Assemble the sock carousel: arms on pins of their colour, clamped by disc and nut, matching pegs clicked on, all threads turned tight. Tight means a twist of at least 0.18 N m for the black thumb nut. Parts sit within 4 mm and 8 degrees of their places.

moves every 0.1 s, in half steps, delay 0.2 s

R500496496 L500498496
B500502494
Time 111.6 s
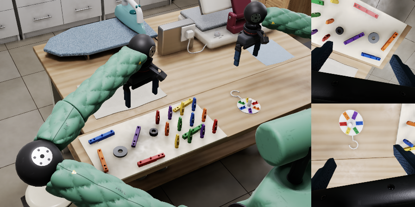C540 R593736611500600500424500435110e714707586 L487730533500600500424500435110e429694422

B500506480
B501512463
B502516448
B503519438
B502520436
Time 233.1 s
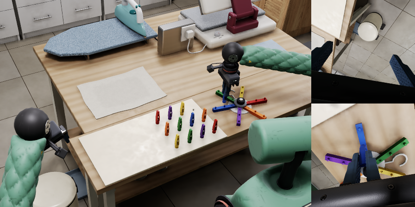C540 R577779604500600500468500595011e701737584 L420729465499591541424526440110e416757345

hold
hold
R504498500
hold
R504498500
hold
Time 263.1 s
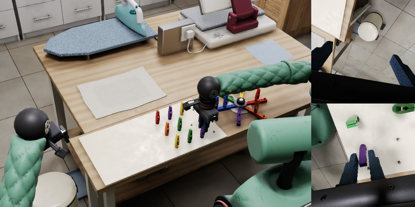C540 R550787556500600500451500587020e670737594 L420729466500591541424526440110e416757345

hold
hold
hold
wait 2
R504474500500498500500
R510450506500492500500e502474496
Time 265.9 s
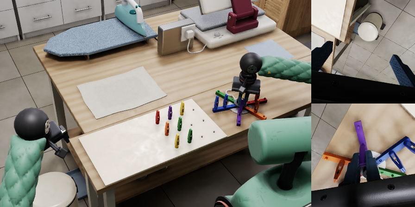C540 R593782590500600501402500518011e718743575 L420729466500591541424526440110e416757345

R502514498
R502522498e498504502
R502530500
R502528500
R502524500
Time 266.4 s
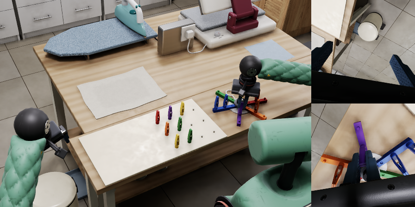C540 R594784590500600501402500518011e718743575 L420729465500591541424526440110e416757345

R502508498
R502498498
R502496498
hold
hold
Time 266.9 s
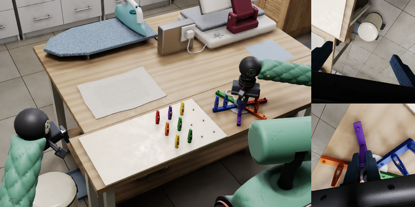C540 R594785590500600501402500518011e718744575 L420730466500591540424526440110e416757345

hold
hold
hold
R502496500500500500511
hold
hold
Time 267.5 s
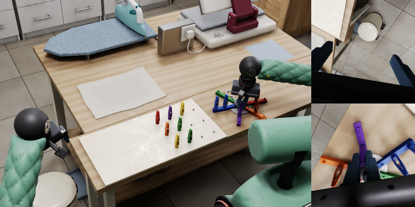C540 R593785590500600500402500518011e718744575 L420729466500591541424526440110e416757345

hold
R502492498
R502472498
R502444500500502500510
R500412500500504500500
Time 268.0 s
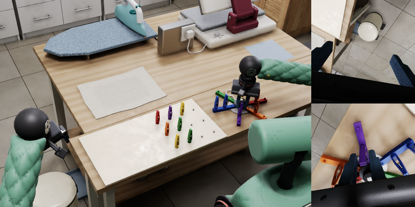C540 R593784590500600500402500518022e718743575 L420729466500591541424526440110e416757345

R484400499500512500500e471456515
R444426500500526500500
R404460502500538500500
R384488503500542500500
R382496503500542500500e382480551
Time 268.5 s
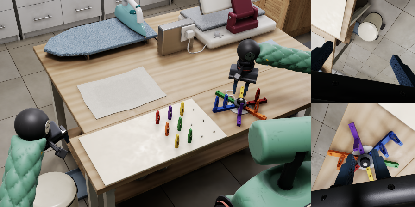C540 R582765590500600500406500535032e705734581 L420729465499591541424526440110e416757345

R380498501500542502500e380480545
R380498501500542502500e376482539
R382504501500542502500e377490533
R382514501500542502500e379492527
R390532503502542502500e387506523
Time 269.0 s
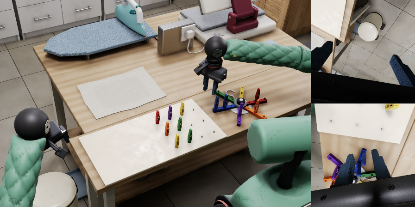C540 R550765591501600500426501568032e675729592 L420729466500591541424526440110e416757345

R408544502502540502500e403514516
R444550500500530502500
R474546499500520502500
R494524500500510502500
hold
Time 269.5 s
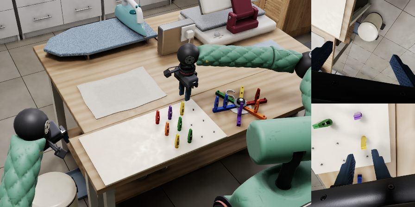C540 R530775591501600500449501586032e657730595 L420730466500591541424526440110e416757345

hold
R502498498
hold
hold
R504504500
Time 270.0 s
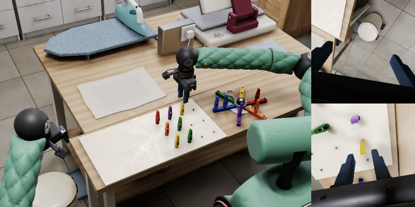C540 R529777591500600500451500587032e656732595 L420729465500591541424526440110e416757345

R504516498
R502530498
R502540500500500500488
R502538500
R504528500
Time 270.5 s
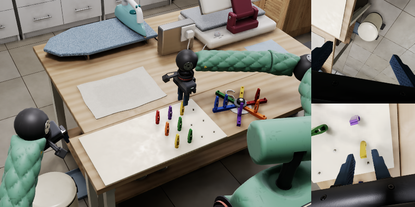C540 R529783591500600500451500587032e656735596 L420729466500591541424526440110e416757345

R502514498
R502504498
hold
R502498500500500500480
hold
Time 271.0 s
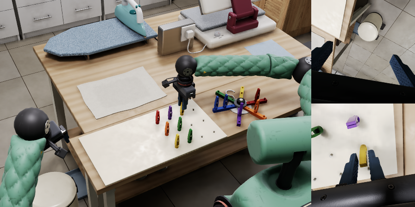C540 R529787591500600500451500587020e656737596 L420729466500591541424526440110e416757345

hold
hold
R504474500500498500500
R512450503500494500500
R543442520500484500500
R580454539500474500500e568484489
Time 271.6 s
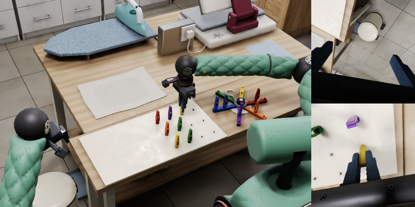C540 R530784591500600500450501587011e656735595 L420729466500591541424526440110e416757345

R604470552500466500500
R612482555500464500500
R615494557500464500500
R615496557500464500500
R615498559500464500500e589512472
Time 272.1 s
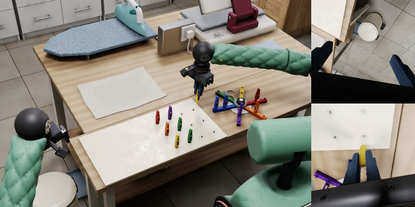C540 R549776601500600500431500573011e675734592 L421729466499591541424526440110e416757345

R612498555500466500500e581508470
R612498555502466498500e577510469
R612500555502464498500e575516467
R615502557500464500500e573518465
R604504552500468500500e557512470
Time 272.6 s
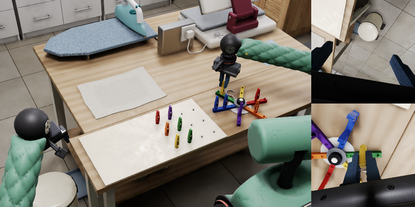C540 R581776618500600500410500544011e704738582 L420729466500591541424526440110e416757345

R578514539500476500500
R547520524500484500500
R522516511
hold
hold
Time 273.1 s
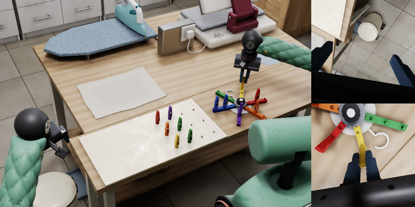C540 R601780629499600499403500523011e715741576 L420729466500591541424526440110e416757345

hold
hold
hold
R502498498
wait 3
R502506498
R500514498
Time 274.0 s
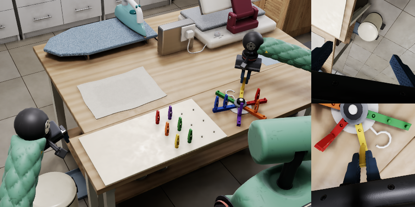C540 R601780629500600500403500523011e715741576 L420729466500591541424526440110e416757345

R502518498
R502516500
R502514500
R502514498
R502522498
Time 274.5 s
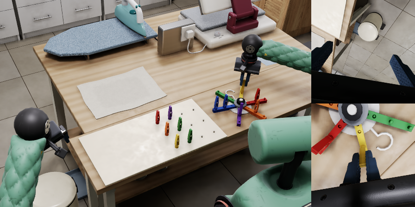C540 R601784629500600500403500523011e716742576 L420729466500591541424526440110e416757345

R502530500
R502530500
R502524500
R502508500
R502498498
